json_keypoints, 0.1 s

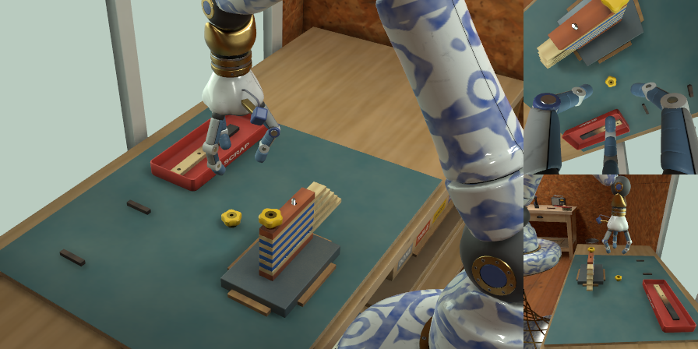R 519 -116 1026, -1 0 -100, 86 51 0, 63, tips 0 -38 147, 36 21 147, -34 19 147. Base. Camera -34 610 1638, 46 -67 -58, -83 -56 -1
{"arm": {"points": [519.8, -115.8, 1146.0, 483.4, -137.1, 1026.2, 554.7, -94.4, 1025.8], "thumb": [0.0, -38.3, 146.6], "index": [35.9, 20.8, 146.7], "middle": [-33.9, 19.0, 147.0]}, "base": [0.0, 0.0, 0.000]}

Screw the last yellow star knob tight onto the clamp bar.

{"arm": {"points": [536.7, -126.7, 1115.8, 499.0, -141.2, 995.7, 574.8, -112.2, 995.9], "thumb": [0.0, -37.7, 146.8], "index": [33.9, 19.7, 146.6], "middle": [-33.2, 18.7, 147.1]}, "base": [0.1, -0.1, 0.000]}
